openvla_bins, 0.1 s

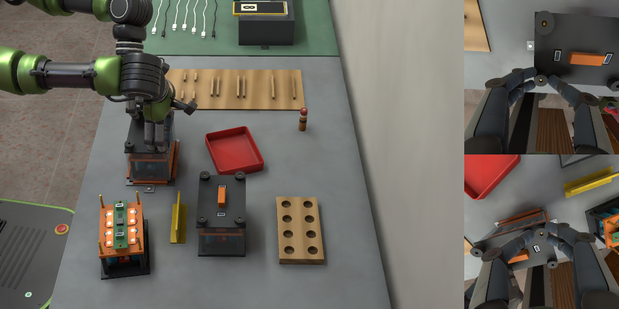R -153 -27 1316, 0 74 67, -23 66 -72, 18, tips 0 -21 144, 12 14 147, -12 15 146. L -224 -107 1405, 0 71 70, -6 70 -71, 18, tips 0 19 145, 12 -16 147, -12 -16 146. Base. Camera 1004, 0 -73 -69

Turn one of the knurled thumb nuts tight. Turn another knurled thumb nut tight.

128 128 128 129 104 105 35 128 128 128 128 129 128 128 129 128 129 128 128 127 104 105 27 128 129 128 128 128 128 128 129 128 128 128 128
